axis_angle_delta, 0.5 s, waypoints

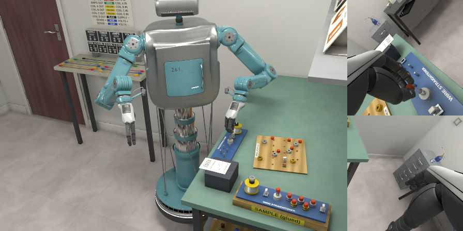R 491 -283 1021, 0 0 -100, 100 0 0, 96, tips 15 -12 123, 21 106 124, 4 106 125. L 375 180 911, 0 0 -100, -79 61 0, 8, tips 14 -36 125, 24 -58 126, 6 -59 125. Base. Camera 1696 -190 1778, -87 6 -49, 12 99 -7

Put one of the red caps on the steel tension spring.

right position: 0.0 0.0 0.0
left position: -0.2 -0.2 -1.3; rotation: 0.13 0.23 -0.96 0.5; gripper: 0.0; thumb: 0.1 -0.6 -0.2; index: -0.1 0.4 -0.1; middle: 0.1 0.2 -0.1
base: 0.0 0.0 0.0
